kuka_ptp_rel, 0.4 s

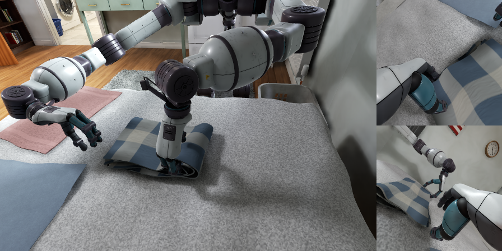R joints 109 43 -50 43 134 -85 -94, 951 -375 86, 18 55 -82, 9 82 57, 66, tips 22 14 153, 30 101 154, 6 102 155. L joints 133 8 -93 57 86 -82 42, 924 -81 70, -50 7 -86, -86 11 50, 61, tips 21 -18 153, 30 -99 155, 6 -99 155. Torso joints 126. Camera 1357 73 544, -75 -20 -63, -22 97 -5

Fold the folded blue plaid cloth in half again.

R: PTP_REL {A1 0.01, A2 -0.02, A3 0.00, A4 -0.05, A5 -0.01, A6 -0.02, A7 -0.02}
R: GRIP(66.9)
L: PTP_REL {A1 0.04, A2 -0.61, A3 0.20, A4 -1.45, A5 0.07, A6 -0.17, A7 -0.87}
L: GRIP(47.3)
L: SET_thumb({thumb_x -0.1, thumb_y -6.3, thumb_z 0.0})
L: SET_index({index_x -0.1, index_y 7.9, index_z 0.0})
L: SET_middle({middle_x 0.0, middle_y 6.8, middle_z 0.0})
